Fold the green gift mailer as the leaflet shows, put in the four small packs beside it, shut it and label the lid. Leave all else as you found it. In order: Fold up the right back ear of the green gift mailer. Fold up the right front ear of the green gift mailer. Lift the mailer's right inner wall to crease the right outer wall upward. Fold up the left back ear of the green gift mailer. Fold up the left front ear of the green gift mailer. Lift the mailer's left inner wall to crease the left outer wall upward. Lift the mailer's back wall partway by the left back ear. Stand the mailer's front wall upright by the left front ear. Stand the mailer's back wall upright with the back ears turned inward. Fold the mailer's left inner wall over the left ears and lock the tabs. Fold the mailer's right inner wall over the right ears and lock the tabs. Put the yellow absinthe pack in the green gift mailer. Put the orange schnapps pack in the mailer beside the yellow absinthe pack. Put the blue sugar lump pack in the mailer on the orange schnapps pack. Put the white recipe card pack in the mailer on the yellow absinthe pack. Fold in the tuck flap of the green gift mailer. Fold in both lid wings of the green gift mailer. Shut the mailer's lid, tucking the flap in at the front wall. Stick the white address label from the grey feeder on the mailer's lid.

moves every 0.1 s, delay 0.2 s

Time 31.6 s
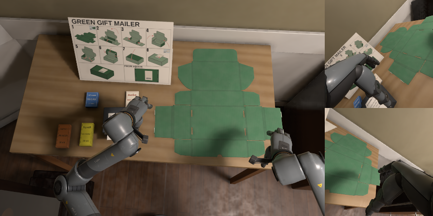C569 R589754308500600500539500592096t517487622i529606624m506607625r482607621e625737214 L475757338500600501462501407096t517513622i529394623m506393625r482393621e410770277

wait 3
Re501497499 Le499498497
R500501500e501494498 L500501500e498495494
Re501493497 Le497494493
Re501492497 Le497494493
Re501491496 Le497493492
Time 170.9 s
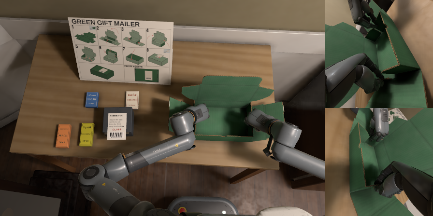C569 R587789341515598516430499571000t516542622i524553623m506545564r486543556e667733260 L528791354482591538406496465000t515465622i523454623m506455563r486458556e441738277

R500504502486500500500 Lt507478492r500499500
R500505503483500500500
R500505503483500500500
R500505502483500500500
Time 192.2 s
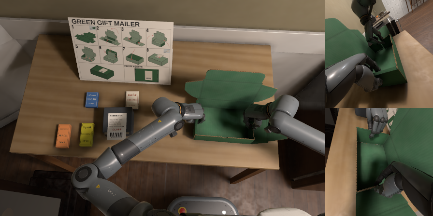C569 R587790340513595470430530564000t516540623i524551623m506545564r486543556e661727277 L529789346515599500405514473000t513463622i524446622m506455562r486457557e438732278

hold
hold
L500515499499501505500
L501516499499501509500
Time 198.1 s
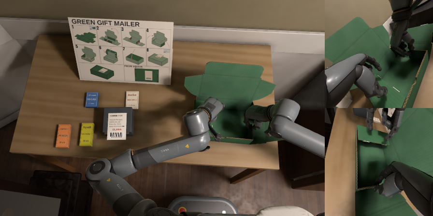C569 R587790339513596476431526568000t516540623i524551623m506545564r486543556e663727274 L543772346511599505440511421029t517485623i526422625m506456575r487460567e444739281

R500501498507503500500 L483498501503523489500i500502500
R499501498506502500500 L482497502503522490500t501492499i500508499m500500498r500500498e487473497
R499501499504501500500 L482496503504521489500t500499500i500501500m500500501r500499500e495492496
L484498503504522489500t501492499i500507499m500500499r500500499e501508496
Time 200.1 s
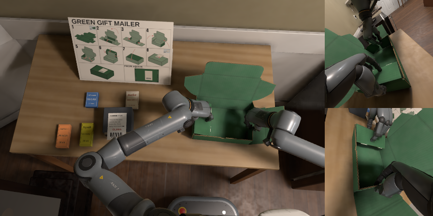C569 R587789338513599490434516574000t516540623i524551623m506545564r486543556e665728269 L532784346499600502402499480027t515485624i526425624m506456574r487460566e441726287

L492537504499498521500t504479497i499509500m500500497r500500497
L489541504498498519500
R499503505 L497503505499500499500t505470497i500506503m500500497r500499498
hold
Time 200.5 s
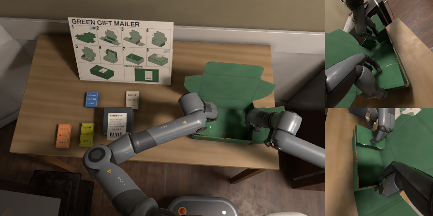C569 R587789338512599490435516574000t516540623i524551623m506545564r486543556e665728269 L536784346479598506404481478035t513496624i525433620m506456570r487460562e447726293

Lt505468497i499507501m500500497r500499498
Lt505475496i499510498r500499498
L501509501t505475496i499512497m500499498
R501502502 Lt505475495i499514496r500499498
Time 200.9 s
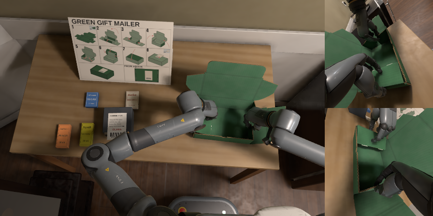C569 R586789339513599489434517573000t516540623i524550623m506545564r486543556e665728269 L535783348483598506404485478026t513487624i525432624m506456567r487459560e446726292

Lt505472495m500499498
L497504501498498501500t505474496i499512497m500500499
R501503501 L493493504494493499500t505486499i500501500m500501503r500501503
R501504501500501500500 L489485506491488496500t504504500i502484502m500500506r500501505
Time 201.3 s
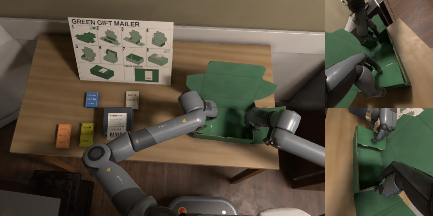C569 R587789339513599489434517574000t516540623i524551623m506545564r486543556e665728269 L535783348481598506404483478027t513487624i525433623m506455565r487458558e446726293

R502504501 L488486507489484494500t503517500i503474502m500502508r500501505
R502503500500502500500 L486492506487482493500t500520500i502478501m500500507r500500506
R502502500500503500500 L485496506486481492500t500512500r500501505
R502502500 L485498506486481492500t500504500
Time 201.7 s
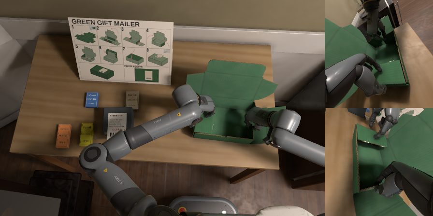C569 R587789339512599489435516574000t516540623i524551623m506545564r486543556e665728268 L532778349487599493407486465032t517486624i526421625m506456570r487459562e444724291

R502502500500502499500 L485498506487481492500m500500501
R503503500500503499500 L486498506487481492500i500499500
R503503500500503500500 L486499506487481492500e493497492
R503502500500503500500 L486500506486481492500
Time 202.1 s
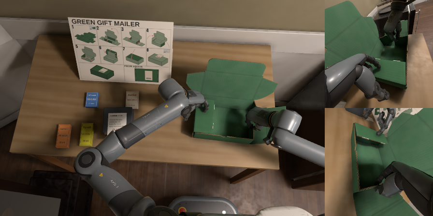C569 R588790339512599488437517576000t516540623i524551623m506545564r486543556e666728268 L526777351505596472419487443048t517498624i527410625m506456575r487460567e441724288

R504502500 L487500506487481492500
R504503500501502499500 L488502506487482493500
L491503507487482493500
R503503499500501500500 L493505508487481492500
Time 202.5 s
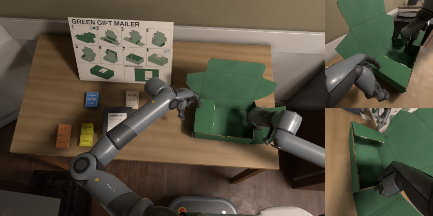C569 R589790339511599488440517578000t516540623i524551623m506545564r486543556e666728267 L521776353526587458436483425049t517498624i528410625m506456575r487460567e438723284

L494507508487481492500
L496509508487482492500
L497510509487482492500
L498511510487481492500
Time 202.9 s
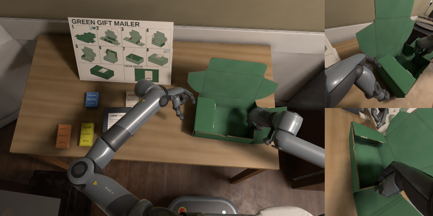C569 R589789339511599488441516579000t516540623i524551623m506545564r486543556e666728267 L518777356548573452455474414049t517498624i528410625m506456575r487460567e436725281

L499512510487481492500
L501513513488482493500
L505512521489484494500
L507510523492488495500e512507513
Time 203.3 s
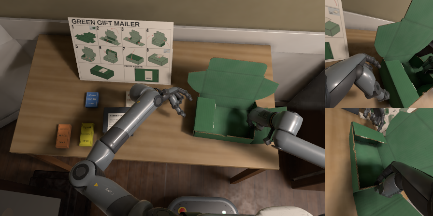C569 R589789339511599488441516579000t516540623i524551623m506545564r486543556e666728267 L517781360570557456476461411049t517498624i528410625m506456575r487460567e437729279

L506506514
L502502504499498500500
R502503500
hold
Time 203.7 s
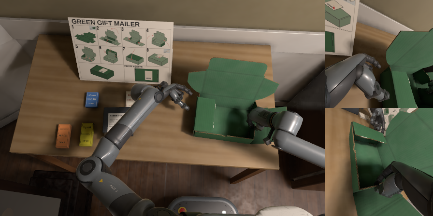C569 R589790339511599488441516579000t516540623i524551623m506545564r486543556e666728267 L520785368580546462487451414049t517498624i528410625m506456575r487460567e441732283

L505499501501501499500
L516497504501504497500
L524497505501506497500
L524499503
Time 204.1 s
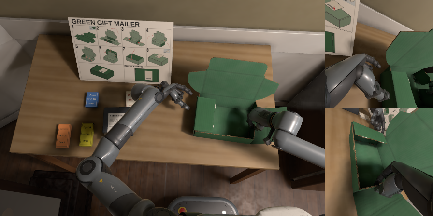C569 R589790339511599488441516579000t516540623i524551623m506545564r486543556e666728267 L520784368581546462487452413049t517498624i528410625m506456575r487460567e441732283

L518503499
L510506499501500500500
L503508500
hold
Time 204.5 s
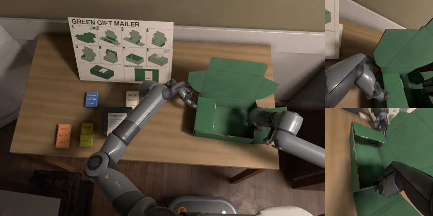C569 R589790339511599488441516579000t516540623i524551623m506545564r486543556e666728267 L529784368580544458481453414049t517498624i528410625m506456575r487460567e446735287

hold
Lt497497500
hold
L501503499t498495500i500505500
L501504499500501500500t498489500i499510500
Lt498487500i499511500
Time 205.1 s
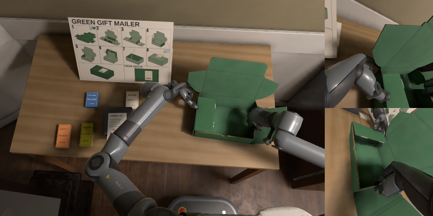C569 R589789339511599488441516579000t516540623i524551623m506545564r486543556e666728267 L530786369580544459481453414051t519500623i528410625m506456575r487460567e447736287

L500504499498501500500t497487500i499505500
L500504498497501500500t498492501i500505500m500500499
L500504497496501500500t498484500i499514499m500500497r500500497
L500504496495501501500t498477499i498521497
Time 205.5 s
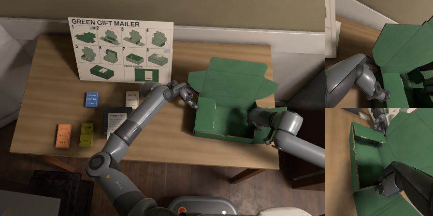C569 R589789339511599489441516579000t516540623i524551623m506545564r486543556e666728267 L530786368579543457480452415046t520498623i527416625m506456575r487460567e448736288

L499503496495502501500i498520497m500500497r500500497
L499503496495502500500t499476497i499519496m500500497r500500497
L498504497495501500500t499477497i499516497m500500497r500500497
L499504497495501500500t498483497i499515497m500500497r500500497
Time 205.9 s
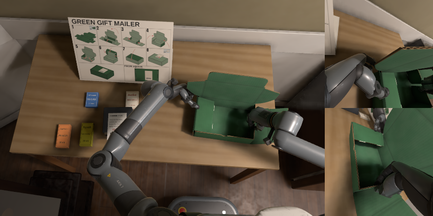C569 R590789339511599488441516579000t516540623i524551623m506545564r486543556e666728267 L530786367579540453478446418032t520490624i526426624m506456572r487460564e448735289

R500503500 L498504497t496489499i499510499m500500497r500500497
Lt496494499i500505499m500500497
Lt495497500i500503500m500500497r500499497
Lt495499500i500501500m500500497
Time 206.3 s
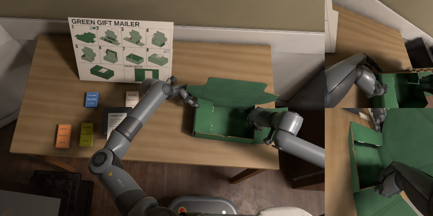C569 R590790339511599488441516579000t516540623i524551623m506545564r486543556e666728267 L530786366578537450478442422024t521483623i526429624m506456568r487460560e449735290

Lt495500500i501500500m500500499r500499500
Lt496500500i501499500m500500502r500500502
L500504498499500501500t496500500m500500504r500500503
Lt497500500m500500504r500500503
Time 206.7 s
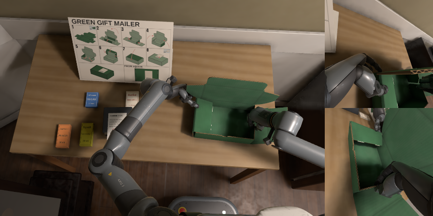C569 R590790339511599488441516579000t516540623i524551623m506545564r486543556e666728267 L530786366578537450477442422027t519485624i526428625m506456565r487459558e449735290

Lm500500503r500501503
R501503500 L501504497500501500500i500500501m500500503r500501503
R500503500497498500500 Lt498499499
R499503501493495500500 Lm500500502r500500502
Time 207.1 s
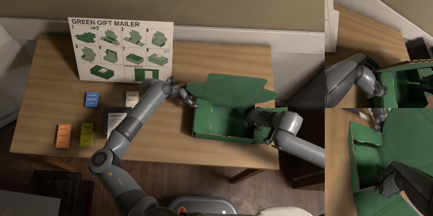C569 R589790339511599488441516579000t516540623i524551623m506545564r486543556e666728267 L530786366578537450478441422030t519487624i526426625m506456569r487459561e449735290

R498504501491496501500 Lt498499500m500500502
R499504502491498501500 Li500502499
R500504501491499501500 Lt499498500r500500501
R500505501492500501500
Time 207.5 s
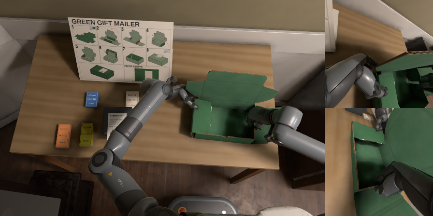C569 R589790339511598481437522575000t516540623i524551623m506545564r486543556e665727270 L530786366578537450478441422032t518489623i526424626m506456572r487460564e449735290

R501507501493501501500
R501508501495500500500
R501508501496500500500
hold
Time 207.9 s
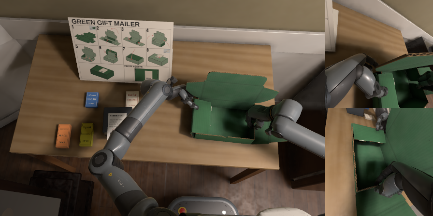C569 R589790339510596472436527572000t516540623i524551623m506545564r486542554e663727273 L530786366578537450478441422032t518488623i526424625m506456573r487460565e449735290

L500502501m500500501
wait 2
L500503501t500498500i500504500r500500501
Rt511520492i499487494 L499505501t500492500i499509499m500500499r500500499
R501507500499501500500 L499506501t500486499i499515497m500500497r500500497
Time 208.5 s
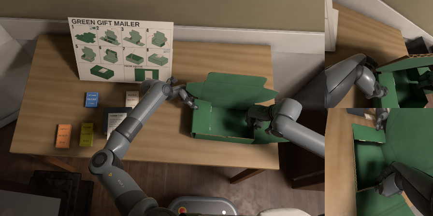C569 R589790339510595472436528572000t516540623i524551623m506545564r487542554e663727273 L530786366578537449477441422032t518488623i526424625m506456574r487460565e450735290

R501506500502501499500t510519492i499488494 Lt500482498i499518496
R501504499505501499500 L499505500t499482497i499516496m500500497r500500497
R501502498506502500500i499489495 Lt498481497i499516496m500500497r500500497
R501502499504503500500t510518492i499490495 Lm500500497
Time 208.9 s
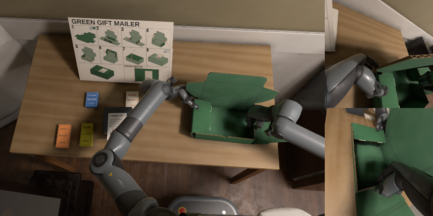C569 R589790340510596475437526573000t516540623i524550623m506545564r486542555e664727272 L530787366578537449477441422028t520487624i526427625m506456571r487459563e450736290

R501503499501503500500 Li499511497m500500497r500500497
Rt510518493 L499505500t496485498i499509498m500500497
R500503500499501500500 Lt496487498i500507499m500500497r500499498
Lt495489498i500505499m500500497
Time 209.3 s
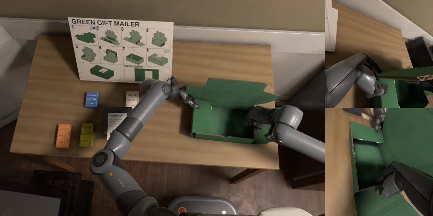C569 R589790339510598481439521577000t516540623i524551623m506545564r486543556e665728269 L530787366578536449477441423024t521485623i525432624m506456568r487459559e450736290

Lt495490499i500503500m500499498r500499499
Lt494492499i500501500r500499499
Lt494494499i501500500r500499499
Lt494495499i500499500m500500501r500499500
R499502500499498500500 Lt495496499i501499500m500500502r500500502
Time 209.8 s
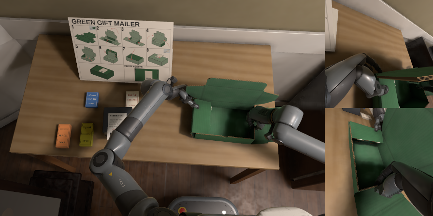C569 R589790339510598480440521577000t516540623i524551623m506545564r486543556e665728269 L530787366578536449477441423026t520486624i526431624m506455564r487458557e450736290

R499503500497495500500 Lt494493499i500501500
R499504501494496500500 Lt495488499i500506499
R499505501492499500500 Lt495482498i499512498m500500499r500500499
R499506501491500500500 Lt495481497i499512497
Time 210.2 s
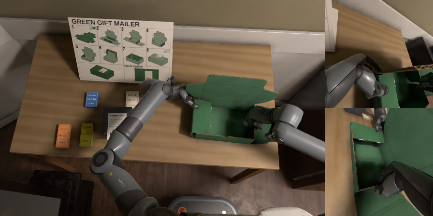C569 R589790339510597479437523574000t516540623i524551623m506545564r486543556e665727270 L530787366578536449478441423028t520487623i526429624m506455565r487458558e450736290

R500507502491500500500 Lt495484498m500500498
R501509502492500501500 Lt495488498i500508498r500499499
R501509501493500501500 L498506500t494491499i500505499
Rt502516494 Lt494493499i501504500
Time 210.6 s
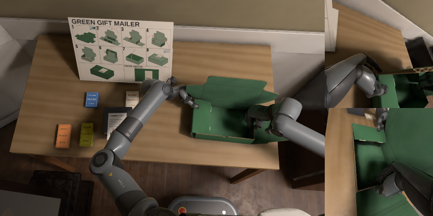C569 R589790339510595470436529571000t516540623i524551623m506545564r487542554e663727274 L530786366578537450478441422025t520484624i526430624m506455564r487458557e450736290

R502510501 Lt494494499i501503500
Lt494495499
Lt494496499i500502499m500500501r500501501
Lt495497500i500501500m500500502r500501502
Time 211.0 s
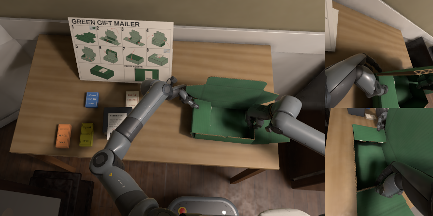C569 R588790339509594468436531570000t514540623i524551623m506545564r487541553e662727275 L530786366578537449478441423026t520484624i526429625m506455564r486457557e450736290

Lt495498500m500501503r500501503
L498505501t496497500i500502500r500501501
L497500502t499499500i500501500m500500499r500500499
L493495505t500501500i500500499
L483493508i500499500
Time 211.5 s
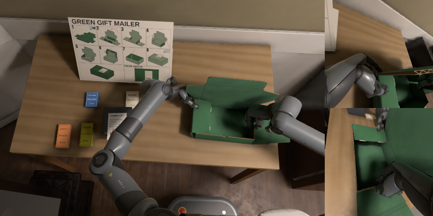C569 R588790339509594468436530570000t514540623i524551623m506545564r487541553e662728275 L530786366578537449478441423026t520485624i526428625m506456566r487458559e450736290

L473493509502501500500i500499500
L470493506508505499500t498499500i500497501m500501504r500501504
L472493501514509499500i500497500m500501507r500501505e489494492
L479494497519512498500t497498500m500501507r500501505
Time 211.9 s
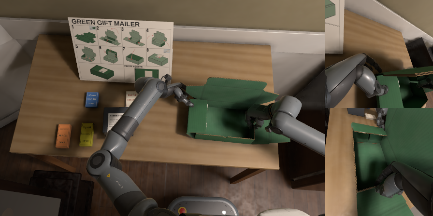C569 R588790339509594468436531570000t514541623i524551623m506545564r487541553e662728275 L523783367578537449477442422027t520485624i526427625m506455565r487458558e448734289

L486496495522515498500m500500506r500501505
L494498493523515498500r500501504
L499498493523515498500
L502499492522515498500
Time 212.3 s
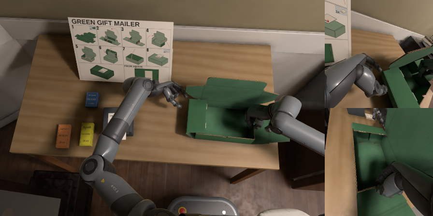C569 R588790339510594468436531570000t514541623i524551623m506545564r487541553e662727275 L513781365570550449462465414026t517484624i526425625m506457572r487459564e444733285

L504499492522515498500m500500501
L505499492522515498500
L505500492523515498500
L505500491523515498500e497505491
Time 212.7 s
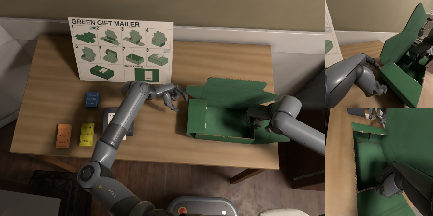C569 R588790339509594468436531570000t514541623i524551623m506545564r487541553e662727275 L512780361560565454443495418026t517483624i526425625m506457574r487460566e442736280

L505500491522515498500
L505500491522515498500
L505500491522515498500
L505500491523515498500
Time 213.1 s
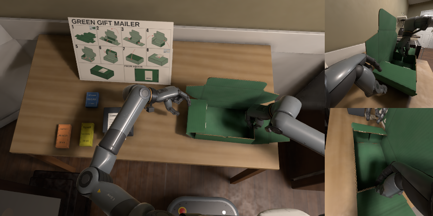C569 R588790339509594468436531570000t514541623i524551623m506545564r487541553e662727275 L514780357553578467427523436026t517483624i526425625m506457575r487460566e441738277

L505500491523515498500
L505501490522515498500
L504501491520513498500
L503501496513508499500
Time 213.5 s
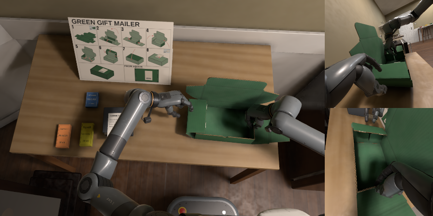C569 R588790339510594468436531570000t514541623i524551623m506545564r487541553e662727275 L516779353549585484416542465026t517483624i526425625m506457575r487460566e441742272

L501501501
L501502502500501500500
hold
hold
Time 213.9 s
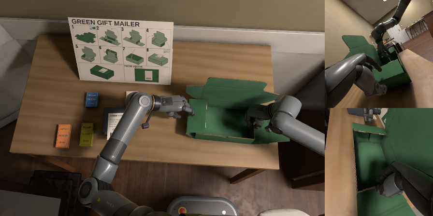C569 R588790339510594468436531570000t514541623i524551623m506545564r487541553e662727275 L517779350549587496414548485026t517483624i526425625m506457575r487460566e441744270

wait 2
L501502503
L501502504
L501502504
hold
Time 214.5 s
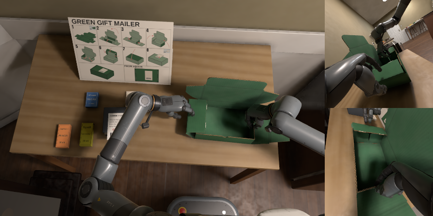C569 R588790339510594468436531570000t514541623i524551623m506545564r487541553e662727275 L517779350550587495414549486026t517483624i526425625m506457575r487460566e441744270

hold
L509509501499500496500t500497500i500502500
L517516499499500492500e510512500
L522514499t500492499i499507499m500500498r500500499
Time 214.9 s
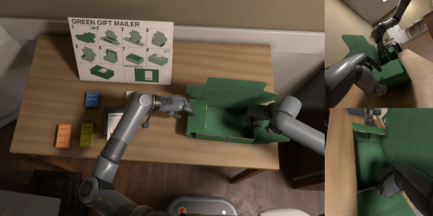C569 R588790339510594468436531570000t514541623i524551623m506545564r487541553e662727275 L517779350550586495414549486026t517483624i526425625m506457575r487460566e441744270

L523506500501502500500t500499500i500501500m500499500r500500501
L524503499503504507500t500493499i499506499m500500499r500500499
L523503498504504512500t500502500i500499501m500500501r500500501
L516502499503503515500
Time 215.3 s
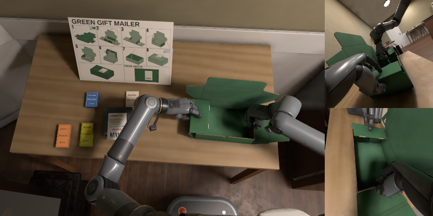C569 R588790340510594468436531570000t514541623i524551623m506545564r487541553e662727275 L526784349554584494416553488020t517479624i526429624m506456574r487460566e445748271

L509503501502501517500i500497501
L505504502501499518500i500499500
L505505502501497518500
L504505503501495517500
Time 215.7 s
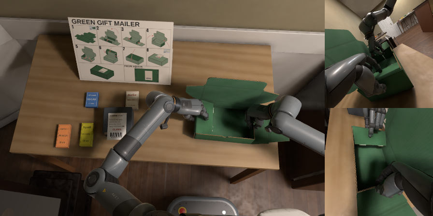C569 R588790340510594468436531570000t514541623i524551623m506545564r487541553e662727275 L532785348533594497406533493022t517480623i526428625m506456575r487460567e445744277

L504506504501493516500
L504507504501493516500t500499500
L503507503501494517500
L503508503502495517500
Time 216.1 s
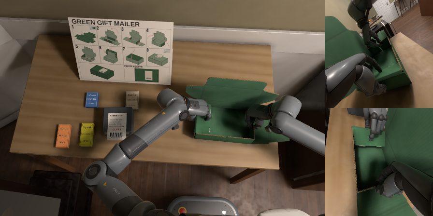C569 R588790340510594468436531570000t514541623i524551623m506545564r487541553e662727275 L532787349509600499402509485022t517480623i526428625m506456575r487460567e445739281

L504510503502496517500
L504511502502498517500
L503512502502500517500
L502514502502500514500
